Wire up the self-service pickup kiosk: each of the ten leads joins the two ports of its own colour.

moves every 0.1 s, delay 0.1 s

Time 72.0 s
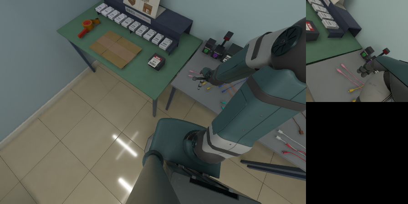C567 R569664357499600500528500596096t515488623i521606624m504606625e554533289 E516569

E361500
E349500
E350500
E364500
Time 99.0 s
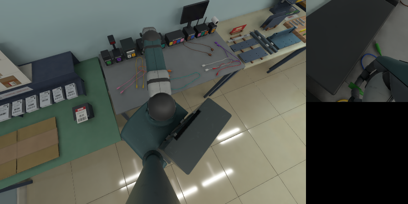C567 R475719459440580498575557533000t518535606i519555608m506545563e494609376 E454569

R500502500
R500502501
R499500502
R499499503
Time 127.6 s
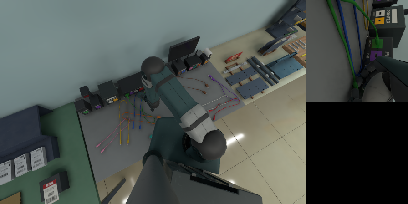C567 R476726362514572568402499521001t518534607i519557608m506544574e496598326 E515569

Rt501506496i501493496m501500497
Rt501509495i502490495
Ri502491495m500500497
Rt501510495i502490494m500500497
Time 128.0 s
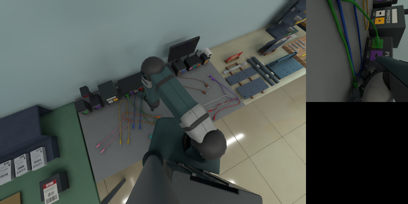C567 R476726362514572568402499521001t518535606i519556608m507544571e496598326 E515569

Rm500500497
Rm500500497
Rm500500497
R501501499t501512494i500488493m500500497
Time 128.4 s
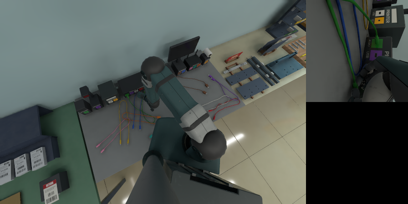C567 R476726362514572568402499521000t518535606i520556608m506544567e496598326 E515569

R501495500t502513493i501487492m500500497
R500490498m500500497
R494482494500497499500t502513493m500501498
R487475488500495499500t502510495i501490494m500501498
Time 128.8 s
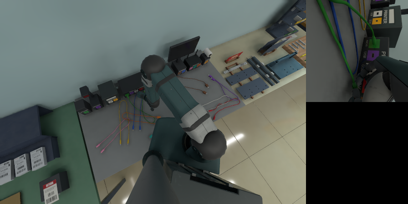C567 R476724362514572568402499521000t517535606i520556608m506544564e496595326 E515569

R476473478500492500500t501507497i501494497
R466475469500489500500i500494497
R460477464500487500500
R461480465500488500500t501508496i500493496
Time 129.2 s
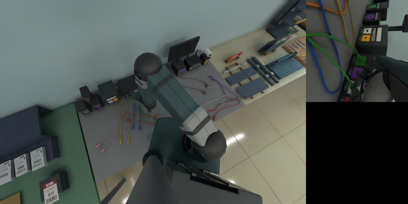C567 R465713352506572569400500508000t517535607i519555608m506545562e491585318 E515569

R469486473500491501500t501509495i501492495
R478491481500493501500t501507497i501493497
R485494486500495500500t500501502i500500502m500499512
R486494487500496500500t500502502
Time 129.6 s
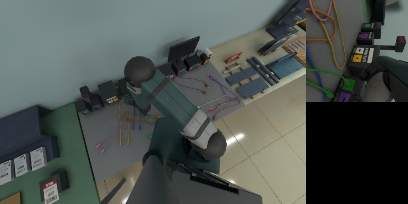C567 R453707342497572570400500496000t518540605i520551606m506545563e485579309 E515569

R476490479500493501500t499503501
R466486471500490501500t500504498i500496498m500500502
R474489478t501508495i501491495m500500497
R489496490500497500500t501503498i501495498
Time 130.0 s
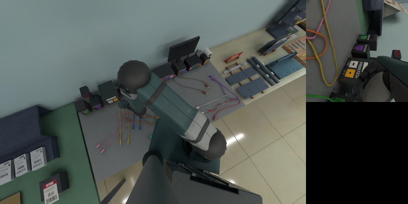C567 R442703334489571569401499485000t517541606i519552608m507544573e482575302 E515569

Rt501501499i500498499m500500497
Rm500500497
R500500500i500499500
Rt500496506i498507508
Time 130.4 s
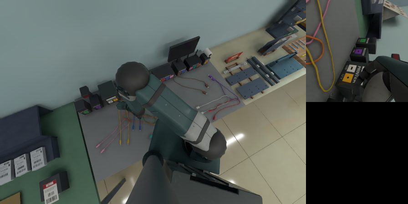C567 R441703333488572569401499484000t518540607i520551608m507544569e481574300 E515569

Rt500479516i496526518m500500502
Rt497460518i495545516m500500504
Rt499455509i498542506m500500505
Rt499469500m500500504
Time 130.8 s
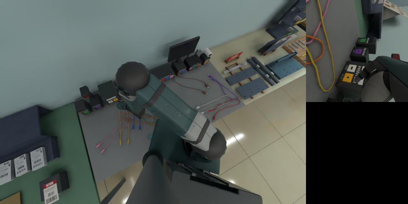C567 R441703333489571569401499484040t516510626i515588627m507544571e481574300 E515569

Rt499485497i500512497
hold
hold
Rt500499500
R501499500501498497500t500509501i500495501
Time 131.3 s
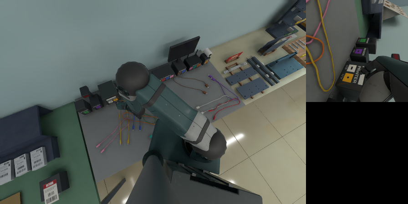C567 R441703333489571569401499484072t515488623i515606624m507543574e481574300 E515569

R504499500504493490500i500495502
R507498501507489483500t500506501i500492501
R509498501507486480500t500503501i500493501
R509497502507485479500i500494500
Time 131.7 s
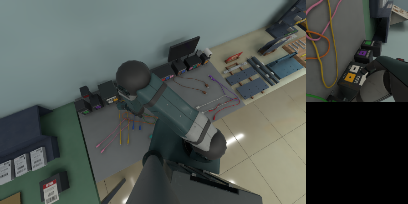C567 R443702333491569572404513476062t515495624i515600625m507544574e482572299 E515569

R510498502506484479500i500495500
R510498502506483480500t500500499i500496500
R510497502505482480500t500502499i500495500
R511497502504481479500t500503500i500495500
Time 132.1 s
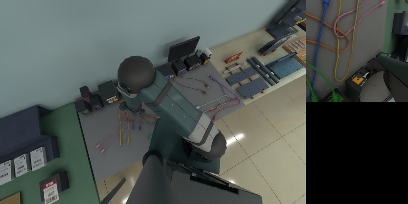C567 R447701334494564577419542458056t515497625i515592625m507544574e485566298 E515569

R512497501503480480500t500504500i500496500
R512498501502479480500t500505500i500495500
R512498501501479481500i500495500
R512498500500478482500t500504500i500495500
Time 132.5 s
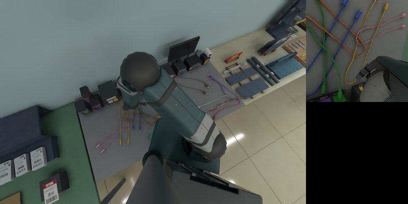C567 R451700334490562577449564442049t515501625i515586625m507544574e488562297 E515569

R512498499500479484500t500504500i500495500
R511499499499482487500t500504500i500495500
R507499499499490492500t500504500i500495500
R503500500499495496500t500504500i500495500
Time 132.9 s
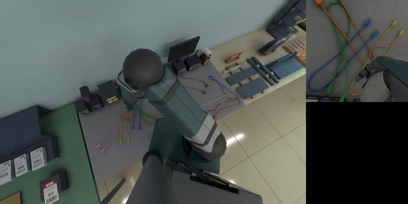C567 R455700333482566573483571432040t515506625i515580626m507544574e490560298 E515569

R503500501499492494500t500504500i500495500
R505502502498487491500t500504500i500495500
R504504508496483488500t500504500i500495500
R501507514494482487500t500504500i500495500
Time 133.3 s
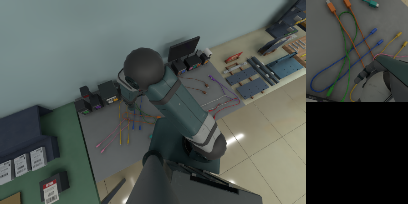C567 R457700334479569569499571429033t515511625i515574626m507544574e490560298 E515569

R496509520494484488500t500505500i500495500
R494509521494488491500t500505500i500494500
R495506514t500505500i500494500
R496505509498497497500t500505500i500494500
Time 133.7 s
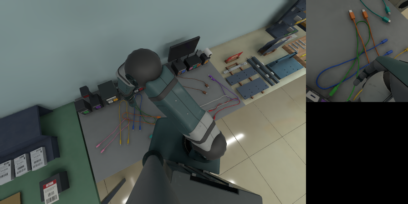C567 R456703340476578558527563427024t515516625i515567626m507544574e489566303 E515569

R492510518496494496500t500505500i500494500
R488518527494491494500t500505500i500494500
R489522525495493495500t500506500i501494500
R494520514497496497500t500506500i501494500
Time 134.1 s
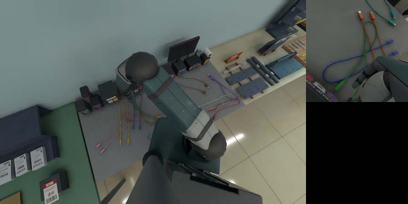C567 R452708347477583551537556426015t515522625i515560626m507544574e487575308 E515569

R497515505t500504500i501494500
R499511502t500503500i501494499
R499507501t499503500
Rt499503501
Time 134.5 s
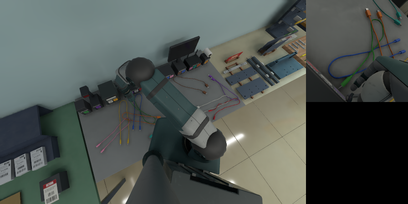C567 R451715351477585548541553426002t516532624i517553626m507544574e485583311 E515569

Rt500503500
Rt500504500
R500502500t500505500
R500510500t500505500
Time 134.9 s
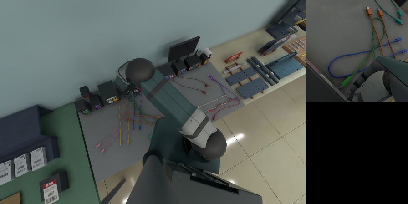C567 R451716351477585548541553426000t515535624i517550625m507544574e485583311 E515569

R501517500t500505500
R501517500t500505500
R502512500t500504499i500496499m500500499
R505505502500501500500t501504498m500500497
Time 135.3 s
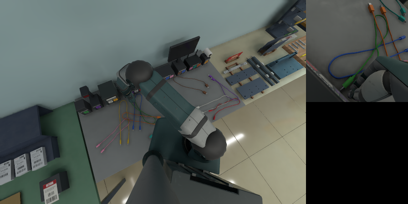C567 R451721351477585548541553426000t515539625i517552625m507544574e484588312 E515569

R510502503500502500500t501504498i501495498
R515500505500503500500m500500497
R518500507500504500500i501496499m500500497
R519500508500504500500
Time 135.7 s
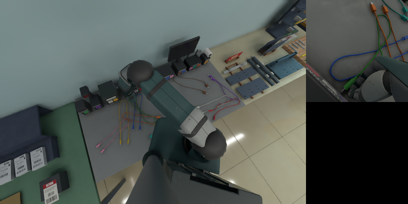C567 R454723352478585549540553425000t515540624i517551625m507544572e485588314 E515569

R517499507500504500500m500500498
R512498504
R507495502
R503489501
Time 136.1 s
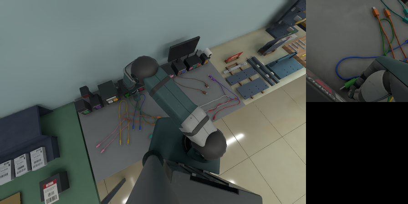C567 R461722355481585550535553423000t515540624i517551625m507544568e489587317 E515569

R501483500500501500500i500497499
R500479499
R499478500t500504499
R500478500
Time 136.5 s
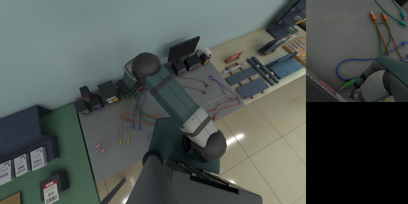C567 R462716355481584550535553423000t515540624i517551625m507544568e490581316 E515569

R500481500
R500489500
Ri501498499
hold
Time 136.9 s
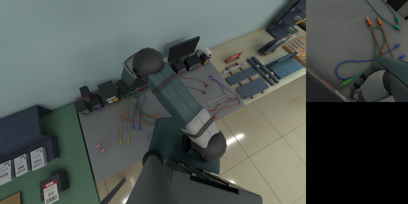C567 R462709355481584550535553423000t515539624i517550625m507544568e492576314 E515569

Rt501504499i501499500
Rt501503499i500502500m500500502
Rt500503499m500500503
Rt500505498i500499499
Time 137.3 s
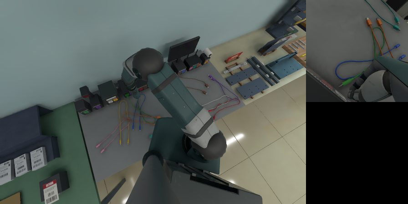C567 R462709355482585550535553423000t515539625i518550625m507544569e492576314 E515569

Rt500503499i500501500
hold
Rt501504499i500501500
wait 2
Rt500504499
hold
Ri500502500
hold
Rm500500501
Rt501503498
hold
Rt500504499
Rt500504499i500501500m500500499
Rt500503499i500504501
Rt500490502i498520504
Rt499472503i497541503m500500501
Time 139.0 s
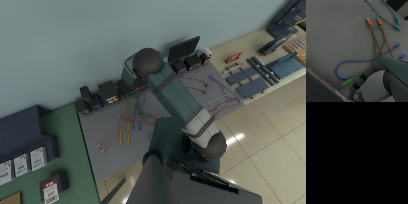C567 R462709355482585550535553423000t514538624i518549625m507544571e492576314 E515569

Rt500455500i498551498m500500503
Rt500464499i500535496
Rt500467498i500520495
Rt502469496
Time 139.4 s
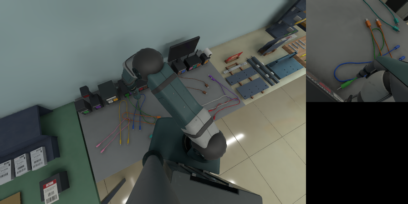C567 R463709354482585549535552422035t514521627i516599626m507544574e491576314 E515569

Rt502465495
Rt503459493
Rt503453490
R496498508t502459492i500498501
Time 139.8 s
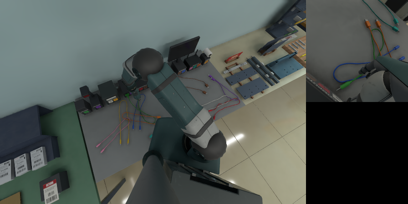C567 R463709353482585549535552422042t515518627i515606623m507544574e491576314 E515569

R497496509503503502500t501483495i500488502
R500495510505508504500t500492490i499488502
R504495507506512505500t501496485i500489500
R508495503506514505500t501503484
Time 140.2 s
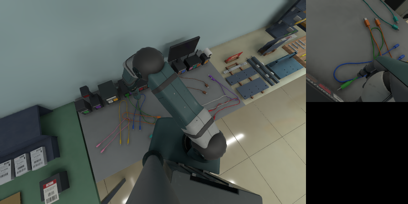C567 R463709354483584551533554422039t515516624i515597626m507544574e492574314 E515569

R511495499506516505500t501510489i500498497
R513493498506518506500t501512494i500493487
R513494498506519507500t501506498i501488482
R512494499506518507500t501505499i501490485
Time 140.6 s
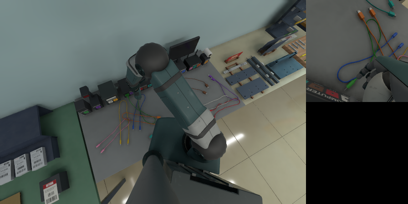C567 R468706355490577562509563423029t516521607i515586622m507544574e495570313 E515569

R508496499504512505500t500503500i501491493
Ri501490499
R504498500502506502500t500498500i501495500
R508497500503511505500t500499500i501495500
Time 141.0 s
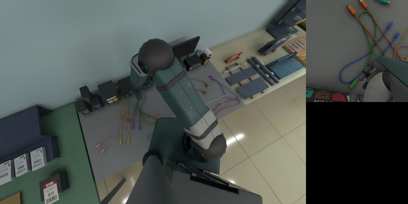C567 R471704355496573568491568427018t517525606i516574608m507544574e497566312 E515569

R512495498504516507500t500501500i500497500
R513493498505519509500i500497500
R512493499504519509500t500500499i500498499
R511495499504516508500t500499500i500499500
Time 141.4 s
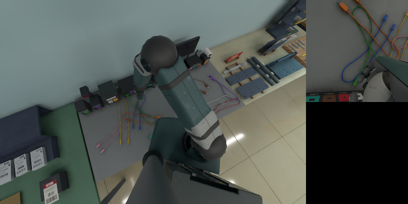C567 R475702354504569572470569435014t517526606i517567608m507544574e500563311 E515569

R510495499503514507500t500501500i500498499
R509496499503513507500t501505499i501495498m500500497
R506497500502509505500t500501500i500501500m500500499
Rt500500501m500500501
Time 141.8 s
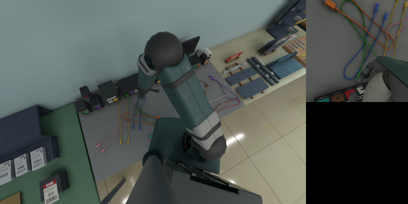C567 R480700354512567573449568447012t517527606i518564607m507544573e502561311 E515569

Rt500499501i499503501
hold
hold
B502500507
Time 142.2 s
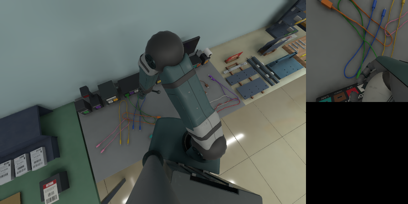C567 R481700354513567574446567449013t517528607i517566607m507544574e503560311 E515569

B507500522
B513500542
R499500500 B517501555
B518501560
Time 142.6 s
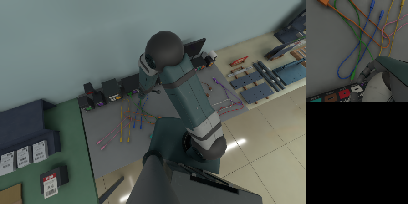C567 R481700354513567574446567449013t517528606i517567607m507544574e504560311 E515569

B516501554
B512501540
B506500521
hold
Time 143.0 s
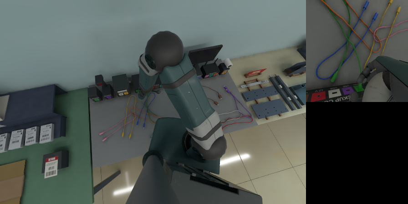C567 R480700354513567573446567449013t517528606i517567607m507544574e503560311 E515569

R501500500
hold
hold
hold
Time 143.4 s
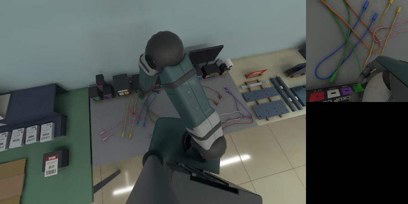C567 R481700354513567574446567449013t517528606i517567607m507544574e503560311 E515569

hold
R501503501501505503500
R503506502503510507500
R504508503503513509500
